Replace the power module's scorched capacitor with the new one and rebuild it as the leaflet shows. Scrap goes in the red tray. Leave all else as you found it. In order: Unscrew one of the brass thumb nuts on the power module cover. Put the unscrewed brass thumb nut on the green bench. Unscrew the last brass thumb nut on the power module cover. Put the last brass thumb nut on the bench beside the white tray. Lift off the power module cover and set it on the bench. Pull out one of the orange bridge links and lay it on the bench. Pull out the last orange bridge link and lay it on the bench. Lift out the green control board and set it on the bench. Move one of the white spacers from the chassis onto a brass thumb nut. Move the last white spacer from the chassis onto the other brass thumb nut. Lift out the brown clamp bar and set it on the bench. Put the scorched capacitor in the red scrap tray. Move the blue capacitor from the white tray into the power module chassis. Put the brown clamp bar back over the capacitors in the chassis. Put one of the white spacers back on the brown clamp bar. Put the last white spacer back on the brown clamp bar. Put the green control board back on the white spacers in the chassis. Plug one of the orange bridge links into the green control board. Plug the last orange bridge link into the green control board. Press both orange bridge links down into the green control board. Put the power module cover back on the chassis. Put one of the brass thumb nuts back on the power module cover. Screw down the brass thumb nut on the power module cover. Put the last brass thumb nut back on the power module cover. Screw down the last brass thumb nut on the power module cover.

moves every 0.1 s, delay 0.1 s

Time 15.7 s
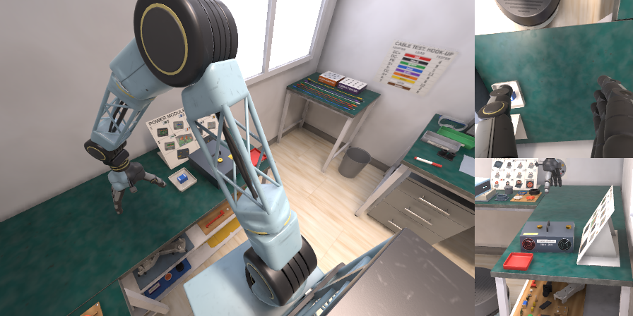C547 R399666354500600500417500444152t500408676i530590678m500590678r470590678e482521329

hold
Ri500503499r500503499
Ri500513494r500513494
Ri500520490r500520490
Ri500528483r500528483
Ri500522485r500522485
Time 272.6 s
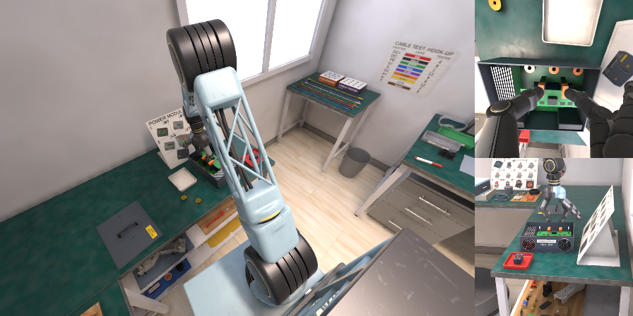C547 R450683426502600502427500569038t500469676i530625657m500530679r470625657e481533349

R466497461
R465500458500500501500
R465501458
R467501458
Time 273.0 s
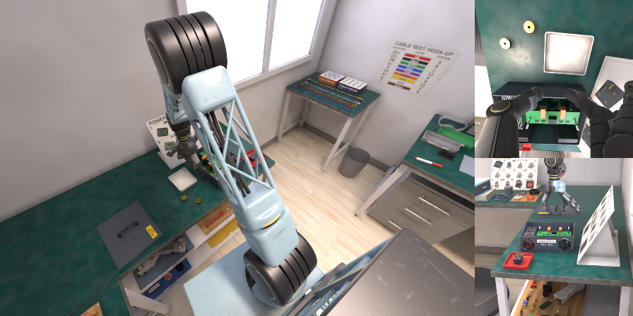C547 R435683408501600502428499569037t500469676i530625657m500529678r470625657e476529339

R466500459500500501500
R465500460
R466501459
R465502459500499501500
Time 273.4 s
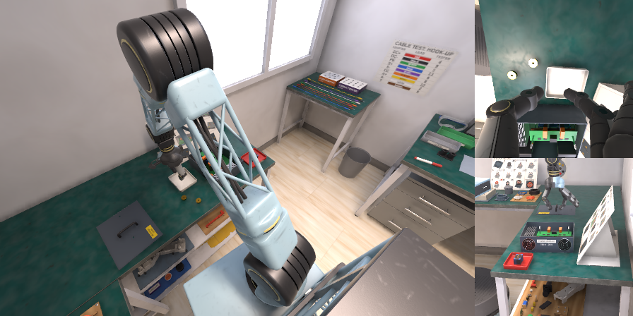C547 R422683393500600503428498569037t500469676i530625657m500529678r470625657e471528332

R466502459e484499478
R466503459500500501500e483500478
R465504459e483501480
R464505459500500501500e483503481
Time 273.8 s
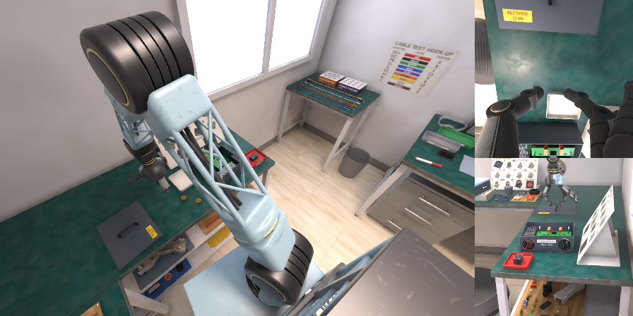C547 R408684375499600503427497569037t500469676i530625657m500529678r470625657e465527323

R464506460e482505482
R465509459500500502500e481507482
R465512458e480509481
R466513458e479510481
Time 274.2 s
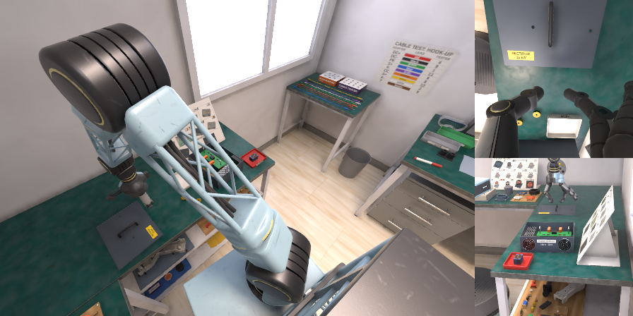C547 R391688355498600504428496569037t500469676i530625657m500529678r470625657e454530312

R467513459500499501500e479511481
R471512464e481510483
R475511469e483510485
R481509476500500501500e488508489
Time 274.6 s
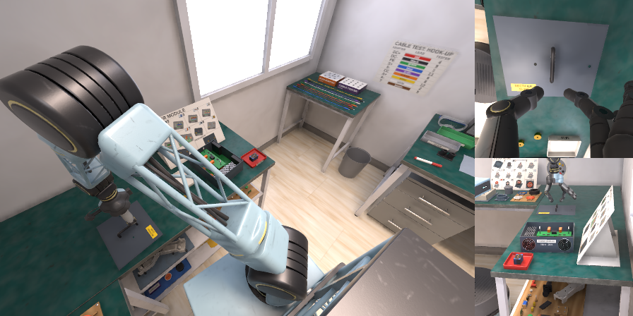C547 R378694339497600504427495568037t500469676i530625657m500529678r470625657e446535304

R487506483e492505492
R493502491e496502496
Re499500499
hold
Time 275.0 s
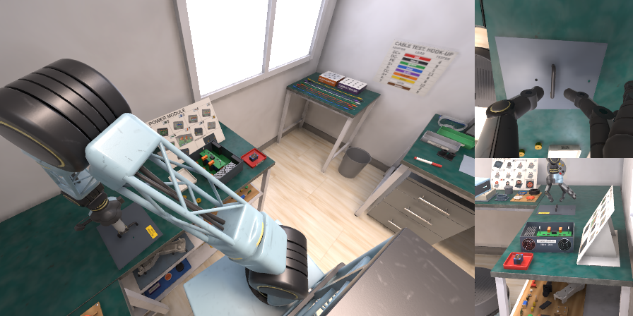C547 R374696334497600504427495568037t500469676i530625657m500529678r470625657e444537302

hold
R500509501499500501500
R500517501
R500520501
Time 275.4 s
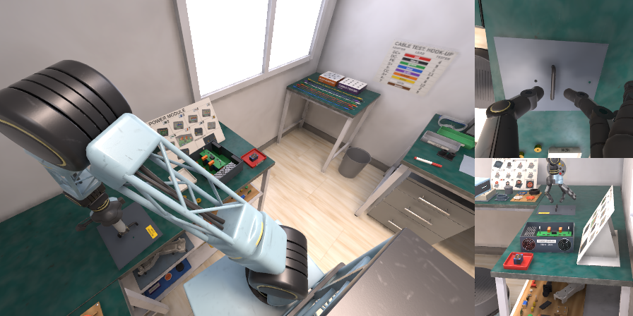C547 R374699335496600503427495568037t500469676i530625657m500529678r470625657e442539304

R500517500
R501513500
R501510500
R500505499
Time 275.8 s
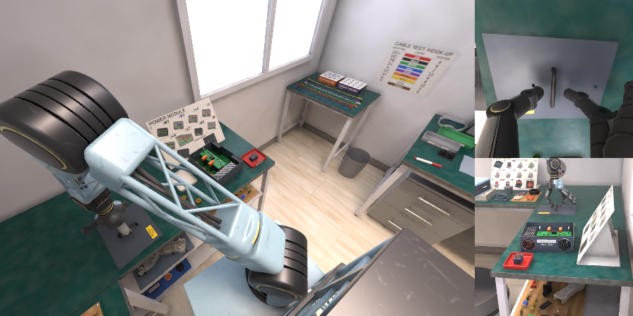C547 R375705335496600503427495568037t500469676i530625657m500529678r470625657e439542305

hold
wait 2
Rt500503500m500497500
Rt500505500m500496500
Rm500496500
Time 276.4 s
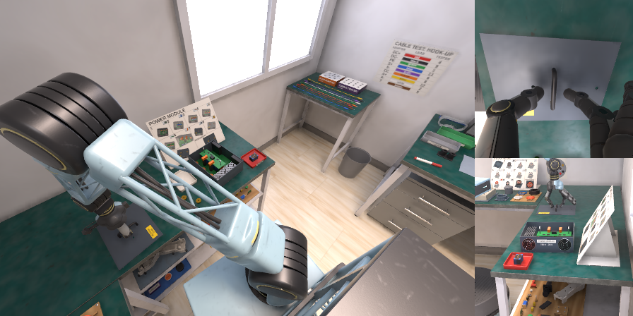C547 R374706335496600503427495568033t500470676i530625657m500527678r470625657e439542305

Rt500505500m500496500
Rt500505500m500496500
Rt500505500m500496500
Rt500505500m500496500
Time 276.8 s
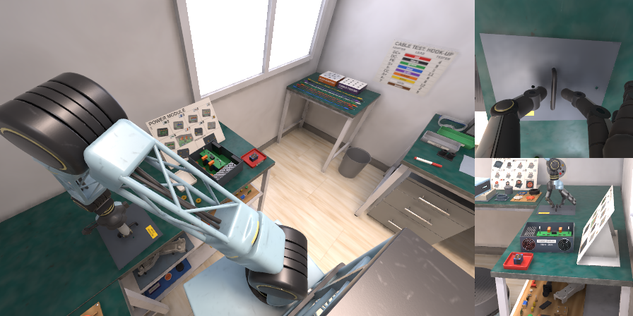C547 R374706335496600503427495568023t500476676i530625657m500523678r470625657e439542305

Rt500505500m500496500
Rt500505500m500496500
Rt500505500m500496500
Rt500505500m500496500
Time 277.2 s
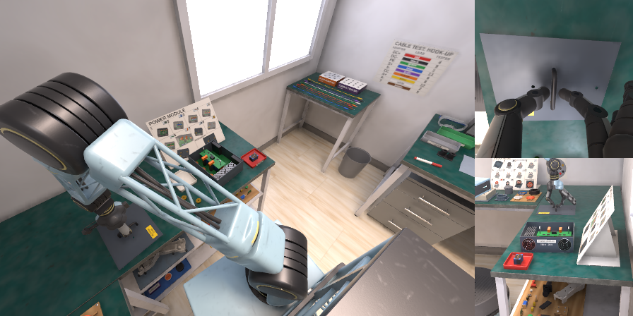C547 R374706335496600503427495568013t500482676i530625657m500518678r470625657e439542305

Rt500505500m500496500
Rt500499500m500496500
Rt500499500m500496500
Rt500501500m500501500
Rt500512496i500497503m500486494r500497502
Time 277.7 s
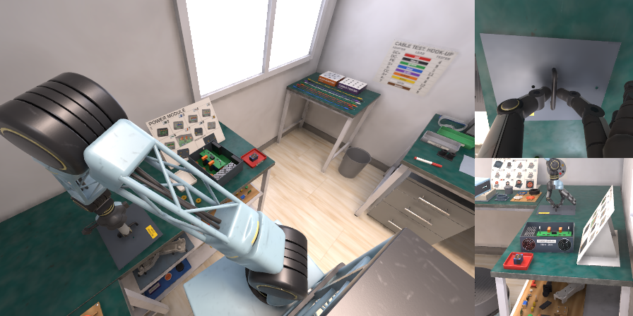C547 R374706335496600503427495568008t500483676i530625657m500514678r470625657e439542305

Rt500522490i500493506m500472485r500494505
Rt500528485i500493506m500461476r500493506
Ri500492506m500462477r500492506
Ri500492506r500492506
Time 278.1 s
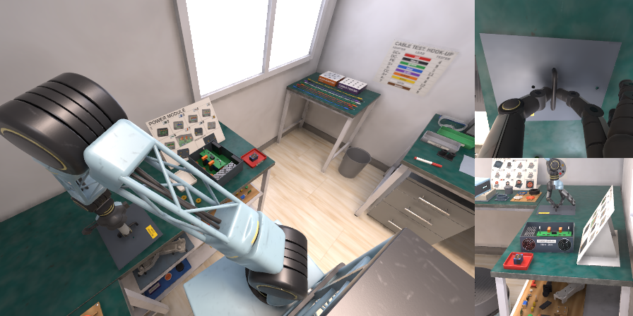C547 R374706335496600503427495568003t500486675i530617663m500512677r470617663e439542305

Ri500492506r500492506
Ri500492505r500492505
Ri500492505r500492505
Ri500492505r500492505
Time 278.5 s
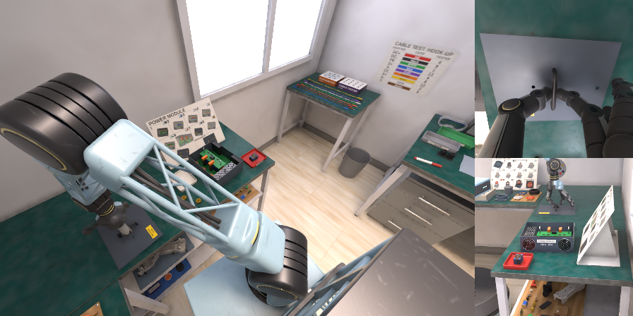C547 R374706335496600503427495568003t500486675i530607670m500512677r470607670e439542305

Ri500492505r500492505
R500498501i500492504r500492504
hold
hold
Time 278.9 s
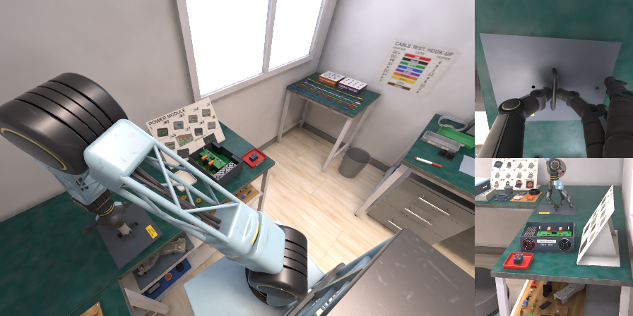C547 R374706335496600503427495568003t500486675i530597675m500512677r470597675e439542305

Ri500496501m500462477r500497501
hold
R500497500
R500493500
R500487500
R501480500
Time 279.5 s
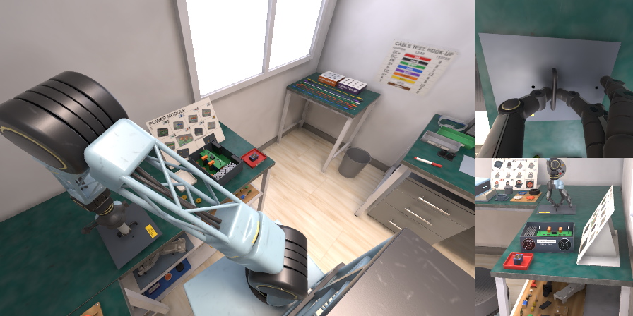C547 R374703335496600503427495568003t500486675i530594676m500512677r470595676e440541305

R501476499
R501478499
R500482500
R500490501
